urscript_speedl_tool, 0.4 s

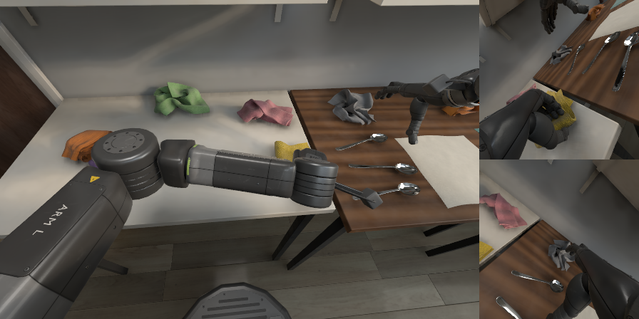R 409 338 400, -1 100 7, -7 -7 100, 96, tips 15 -36 106, 21 130 107, 4 130 108, -13 131 105, -31 125 83. L 190 447 285, 6 99 15, -39 16 -90, 24, tips 15 -27 124, 21 -66 125, 4 -67 125, -12 -67 121, -27 -68 109. Base. Head -5 42. Camera 468, 1 79 62, 100 -1 0

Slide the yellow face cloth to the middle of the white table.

speedl(in_tool([0.000, 0.000, 0.000, 0.00, 0.00, 0.00]), a=5) # right
rq_move(0) # right
set_thumb([0.000, 0.000, 0.000]) # right
set_index([0.000, 0.000, 0.000]) # right
set_middle([0.000, 0.000, 0.000]) # right
set_ring([0.000, 0.000, 0.000]) # right
set_little([0.000, 0.000, 0.000]) # right
speedl(in_tool([-0.002, -0.004, 0.004, -0.02, -0.01, 0.00]), a=5) # left
rq_move(218) # left
set_thumb([0.001, -0.009, 0.000]) # left
set_index([0.000, 0.014, 0.000]) # left
set_middle([0.000, 0.010, 0.000]) # left
set_ring([0.000, 0.011, 0.000]) # left
set_little([0.000, 0.019, 0.000]) # left
set_base([0.000, 0.000, 0.000])
set_head([0.00, 0.00])
